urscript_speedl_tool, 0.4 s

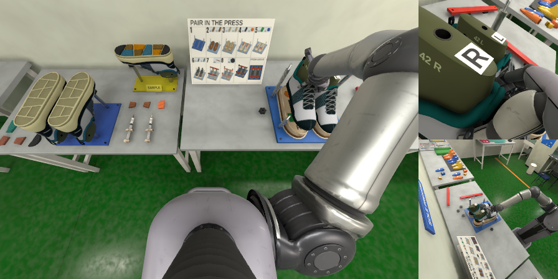R 442 475 471, -5 93 37, 100 4 3, 60, tips 12 4 106, 17 77 106, 3 76 105, -11 75 102. Base. Head 0 66. Camera 1441, 0 91 41, 100 0 0

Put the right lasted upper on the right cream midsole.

speedl(in_tool([-0.013, 0.004, 0.048, 0.00, 0.00, 0.00]), a=5)
rq_move(111)
set_thumb([0.000, 0.000, 0.000])
set_index([0.000, 0.000, 0.000])
set_middle([0.000, 0.000, 0.000])
set_ring([0.000, 0.000, 0.000])
set_base([0.000, 0.000, 0.000])
set_head([0.00, 0.00])
